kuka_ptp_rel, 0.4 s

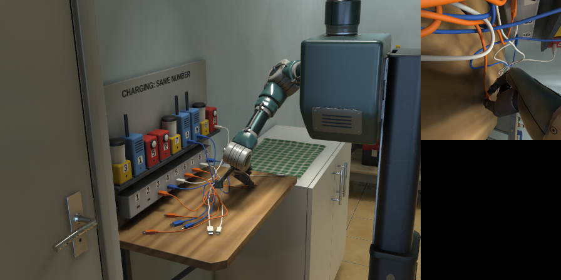R joints 70 44 -122 105 35 -101 101, 396 -313 15, -37 -55 -75, 83 -56 -1, 0, tips 15 37 124, 17 58 126, 7 43 72, -10 40 64, -21 39 58. Torso joints 824. Base. Camera -146 1043 625, 43 -85 -29, -90 -44 -3

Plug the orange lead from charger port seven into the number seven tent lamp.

GRIP(0.5)
SET_thumb({thumb_x 0.5, thumb_y 3.8, thumb_z -2.1})
SET_index({index_x 0.5, index_y -3.8, index_z -2.2})
SET_middle({middle_x 0.0, middle_y 0.1, middle_z -2.8})
SET_ring({ring_x 0.0, ring_y 0.0, ring_z -2.6})
SET_little({little_x 0.6, little_y 0.0, little_z -2.6})
